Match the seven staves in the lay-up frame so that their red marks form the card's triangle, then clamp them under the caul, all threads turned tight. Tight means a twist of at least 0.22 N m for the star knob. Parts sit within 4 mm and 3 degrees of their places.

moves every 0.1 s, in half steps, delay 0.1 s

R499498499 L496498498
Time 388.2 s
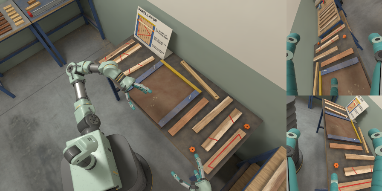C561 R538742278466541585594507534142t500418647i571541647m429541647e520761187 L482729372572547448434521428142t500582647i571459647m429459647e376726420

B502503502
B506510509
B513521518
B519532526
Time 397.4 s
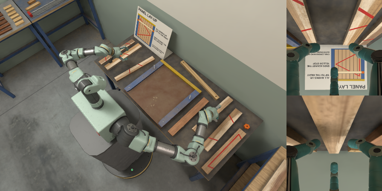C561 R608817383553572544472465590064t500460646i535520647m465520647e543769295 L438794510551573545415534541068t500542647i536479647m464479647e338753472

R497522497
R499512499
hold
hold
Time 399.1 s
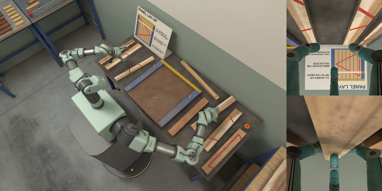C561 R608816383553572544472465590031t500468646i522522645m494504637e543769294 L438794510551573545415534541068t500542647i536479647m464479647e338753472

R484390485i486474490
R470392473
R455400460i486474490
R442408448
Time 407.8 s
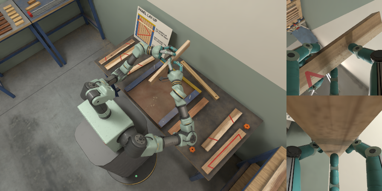C561 R530737437495499600545411502033t500467647i528517647m494504638e546783326 L533736450594497466534497594065t500541647i535479647m465479647e432788452

Lt500487500i489506500m511506500
Lt500499499i497501499m502501499
Lt500496497i489506496m510505496
Lt500489495i479511491m520511491
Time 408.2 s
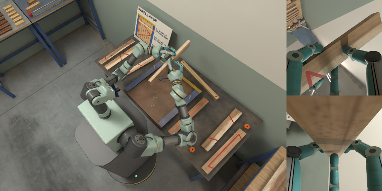C561 R530737437495499600545411502033t500467647i528516647m494504638e546783326 L533736450594497466534496594050t500530647i531483647m470483647e432788452

Lt500483493i474514488m526514488
Lt500487495m525512489
Lt500494497m524510489
hold
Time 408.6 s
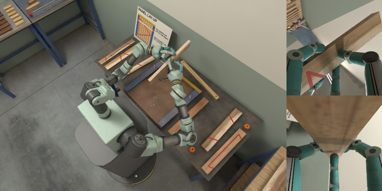C561 R530737437495499600545411501033t500467647i528517647m494504638e546783327 L533736450594497466534497594036t500516640i530488646m472489645e432788452

hold
Rt500511497i489490495
R497498495500498500500t500499500i499500500
Rt500498500i501500500m499501500
R498498496500496500500t500497500i503500500m497502501
Rt500498500i504501500m496502501
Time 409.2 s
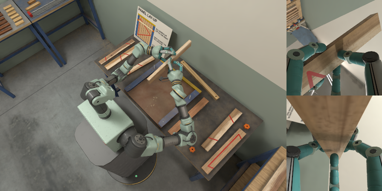C561 R530737437494499600545411502037t500463647i529518647m493504638e546783326 L533736450594497466534497594035t500516640i530491645m472491645e432788452

R500496497500496500500t500494500i507504500m486508504 Lm523506491
R501496496t500493499i505503500m479512506
R504496490t500493499m479512506
R514498475500498500500t500497499m484509504
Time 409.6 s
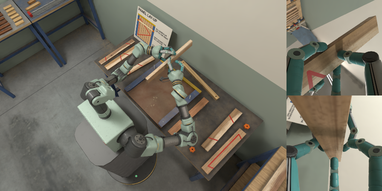C561 R531737437492499600545411503060t500455647i535521647m475515644e547782325 L533736451594497466534496594034t500516640i531494645m473491644e432788452

R527498454t500501500
R538498424t500504500m495503501
R545500398498500499500t500505500
R550508379492500493500m498501501
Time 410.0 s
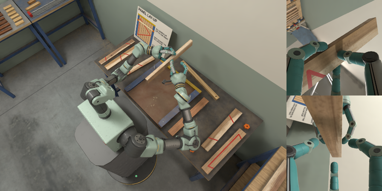C561 R536737427492499600545411503066t500457646i535521647m466520646e551780314 L533736451594497466534496594034t500516640i531494645m473491645e432788452

R554520375483502485500 L495498496500500503500
R562542376473502473500 L484512497511496518500
R563558380464504465500e516418346 L473528497522492535500
R568570381456504459500e505416355 L462542498530486551500
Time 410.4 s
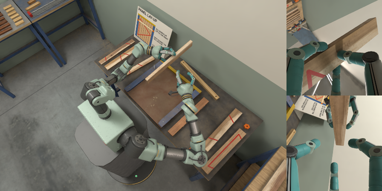C561 R545743408494512599535407513066t500459646i535521647m465520647e555770289 L532738450594505467533494594034t500516640i531494645m473491645e430786455

R566576382453504456500 L456548499533484556500
R568578381450504454500 L456550499533484559500e467422556
R569580382450504454500 L457550500535484560500e479416551
R569580382450506454500 L459550498535484560500
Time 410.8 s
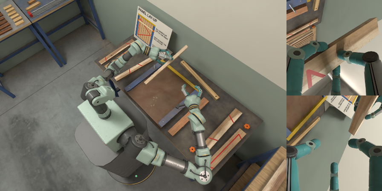C561 R555754392501534594516407533066t500459646i535521647m465520647e555760273 L527746450591534477529487595034t500515640i531494645m473490645e424777462

R569582382449506455500 L459550498535484560500
R568582384449506455500 L459550498535484560500
R568582384449506455500 L459550498535484560500
R568580384450506454500 L460550497535482560500
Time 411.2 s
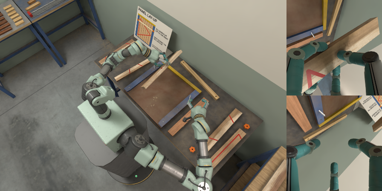C561 R567768373515555582495418557066t500459646i535521647m465520647e550751258 L520756450576564494526478594034t500515640i531494645m473490645e423764469

R568580384450506454500 L461550495532480557500
R568582384450506454500 L464548495527476554500
R568582384450506454500 L467546492520470550500
R566584385450506454500 L470544492513460543500
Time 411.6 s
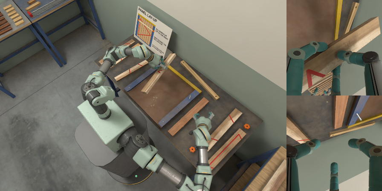C561 R578782355533569564479439576066t500459646i535521647m465520647e545745249 L514765450553584514524469592034t500515640i531494645m473490645e427749471

R562578390453506456500 L472542489507452538500
R544556419464504468500 L475540486499442531500
R525530453 L478538483492432525500e553444480
R507510483 L479536479487424518500
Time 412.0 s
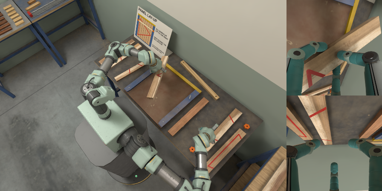C561 R589794338550573546470465589066t500459646i535521647m465520647e541741243 L509773448527592529501470595034t500515640i530493645m472490645e436735469

L480534474485420514500
L482534469485418511500
L482534463485418511500
L485532457484416510500
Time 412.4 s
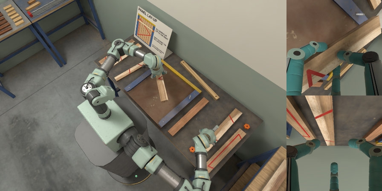C561 R589795337551573545470466589066t500459646i535521647m465520647e541741243 L507779445509595529467475591034t500515640i530493645m472490645e442729467

L487532454484416510500
L490530451484416510500e546478469
L494528447486418509500e546490469
L496526444486418509500e543490469
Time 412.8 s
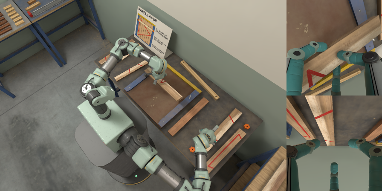C561 R589795337551574545470466589066t500459646i535521647m465520647e541741243 L505785436490597520428479566034t500515640i530493645m472491645e450722461

L502524440489420509500e546492466
L506522436491420508500
L511520433492420506500
L517520429493420508500
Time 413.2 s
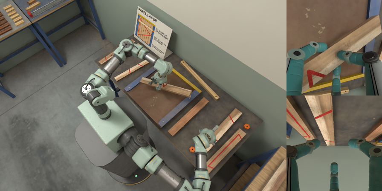C561 R589795337551574545470466589066t500459646i535521647m465520647e541742243 L505789427480597510409478535034t500515640i530493645m472491645e455721457

L522518429495420506500
L528518429496422507500
L530514433498426506500
L522510450499446504500
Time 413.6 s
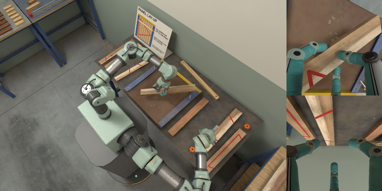C561 R589794337551574545470466589066t500459646i535521647m465520647e541742243 L509793416474596497404474495034t500515640i530493645m472491645e462720451

hold
L502498489
hold
hold
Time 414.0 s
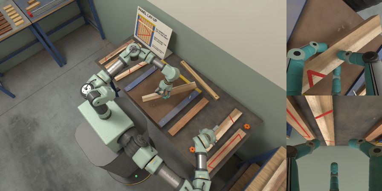C561 R589795337551574545470466589066t500459646i535521647m465520647e541742243 L511794411473596492407472477034t500515640i530493645m472491645e466719447

hold
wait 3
R494496500 L496496502
hold
hold
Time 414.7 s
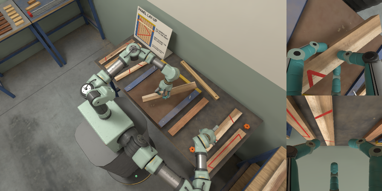C561 R589795337551574545470466589066t500459646i535521647m465520647e541742243 L511794411473596492407472477034t500515640i530493645m472491645e466719447

hold
hold
L510502480499476502500
L524508457499454504500
L537514440499434507500
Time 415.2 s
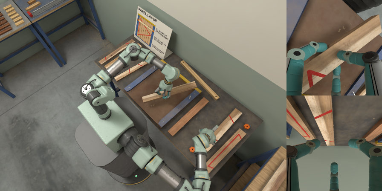C561 R589794338551573545470466589066t500459646i535521647m465520647e541742243 L512794410473596490408471473034t500515640i530493645m472491645e466719447

L541520438499430507500
L536532449499442507500
L527546463496456507500
L516562479495474506500
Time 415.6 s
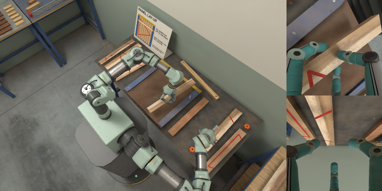C561 R589795337551574545470466589066t500459646i535521647m465520647e541742243 L519799400473594480426466442034t500515640i530493645m472491645e473722440

L505568491495486506500
L500552497496496505500
L497530500
hold
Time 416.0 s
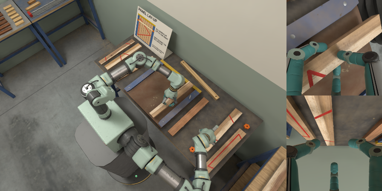C561 R589794338551574545470466589066t500459646i535521647m465520647e541742243 L520809399471593475431462439034t500515639i530493645m472491645e475730438

hold
hold
L497496500
L499498502
L503516503500494497500
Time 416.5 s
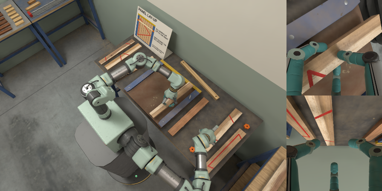C561 R589794337551573545470466589066t500459646i535521647m465520647e541742243 L520809399471593475431462439034t500515639i530493645m472491645e475731438

L506534505500490497500
L508544507
L505540507500494497500
L503532505
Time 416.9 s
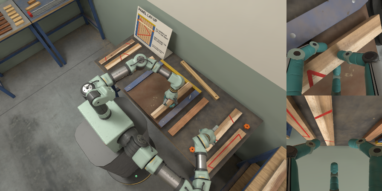C561 R589794337551574545470466589066t500459646i535521647m465520647e541742243 L522815399473593474433462436034t500515639i530493645m472491645e475736438

L503524505
L505516507
L508506509t500500501
L506500508
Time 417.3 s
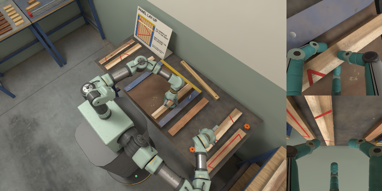C561 R589794337551573545470466589066t500459646i535521647m465520647e541742243 L522819400473593473433462436034t500515639i530493645m472491645e475738438

hold
hold
hold
hold
Lt500502501i480507491m520507492
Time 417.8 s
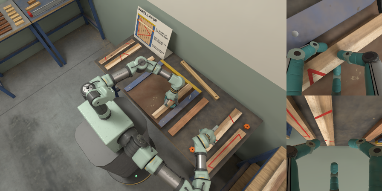C561 R589794337551573545470466589066t500459646i535521647m465520647e541742243 L523819401473593474433462436034t500515640i530493645m471492645e476739437

L497496503500500497500t500510504i490502497m510502497
L497496503t500519506i501495501m498495501
L497494503497500495500t500521506i506491501m494491501
L501492508491500489500t500516504i506490502m493490502
L502488513482500484500t500507501i505491501m496489501
